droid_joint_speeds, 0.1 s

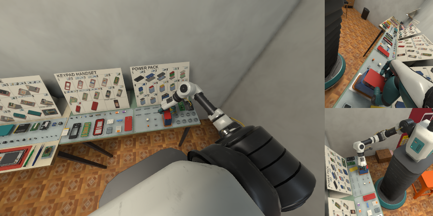R joints 4 40 93 -106 82 112, 378 -251 900, -1 0 -100, 35 94 0, 23, tips 16 20 107, 17 72 108, 6 44 66, -10 41 59, -22 41 54. Torso joints 414. Base. Head -29 54. Camera 58 -40 1506, 50 -28 -82, -48 -88 0

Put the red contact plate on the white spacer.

[0.33, -0.23, -0.51, -0.03, 0.57, -0.29, 0.92, 0.000, 0.000, 0.000, 0.000, 0.000, 0.000, 0.000, 0.000, 0.000, 0.000, 0.000, 0.000, 0.000, 0.000, 0.000, 0.000, 0.000, 0.000, 0.00, 0.00, 0.00]
